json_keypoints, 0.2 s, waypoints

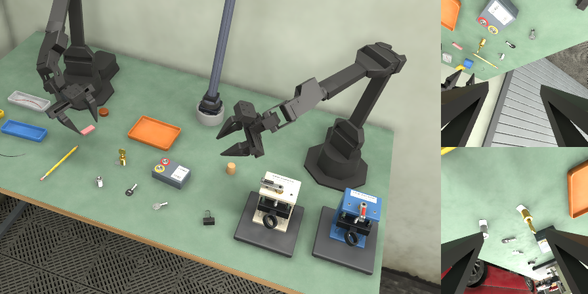R 334 -283 133, 5 53 -84, -88 42 21, 60. L 344 139 233, 29 -73 -62, 82 52 -22, 50. Camera 1203 338 1106, -69 -16 -71, -32 94 9
{"right": {"points": [328.1, -346.9, 234.8, 369.4, -299.6, 125.0, 298.6, -266.3, 141.9]}, "left": {"points": [309.3, 226.2, 307.0, 373.1, 156.9, 224.9, 315.4, 120.5, 240.6]}}

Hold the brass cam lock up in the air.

{"right": {"points": [338.6, -335.2, 192.8, 374.5, -264.9, 93.9, 296.4, -252.0, 107.3]}, "left": {"points": [303.2, 167.2, 259.0, 364.8, 77.0, 198.3, 299.6, 53.4, 207.5]}}
